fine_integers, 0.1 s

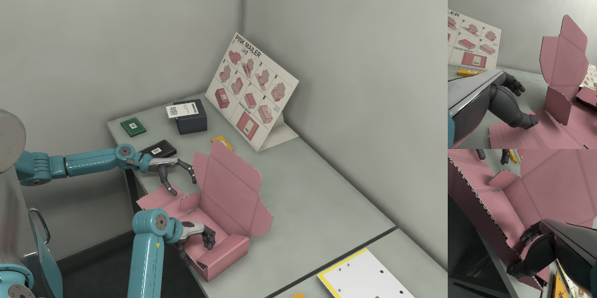R 498 -74 43, 8 -26 -96, 96 28 1, 61, tips 15 8 124, 21 85 126, 5 84 125. L 577 182 37, 17 -87 -45, -97 -6 -24, 60, tips 15 -9 124, 21 -84 125, 4 -84 125. Base. Camera 224 -707 1037, 37 65 -66, 87 -49 0
49793,-7367,4257,17420,23279,-2343,6127,1497,847,12433,2099,8532,12560,470,8418,12471,57678,18220,3658,15542,-16853,11962,5980,1528,-942,12413,2100,-8448,12504,424,-8397,12507,0,0,0

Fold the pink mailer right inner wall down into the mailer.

50245,-7268,3843,17970,24576,-2165,6165,1529,913,12432,2096,8550,12560,466,8524,12473,57693,18196,3580,15543,-16849,11956,5968,1511,-1032,12334,2090,-8427,12492,425,-8414,12510,-4,-1,0
